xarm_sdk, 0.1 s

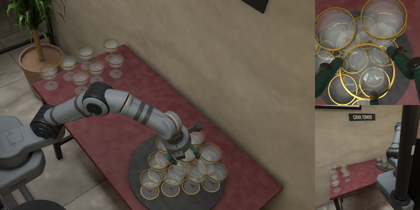R 585 -401 257, 41 -2 -91, 43 -88 21, 90. Base. Camera -74 -862 1416, 48 46 -75, 76 -65 8
arm.set_servo_cartesian([584.9, -400.7, 257.4, 167.0, -20.7, 30.5])
arm.set_gripper_position(595)
base.move(0.0, 0.0, 0.0)

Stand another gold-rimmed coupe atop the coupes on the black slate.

arm.set_servo_cartesian([586.8, -400.3, 255.3, 167.0, -20.8, 30.5])
arm.set_gripper_position(512)
base.move(0.0, 0.2, 0.0)
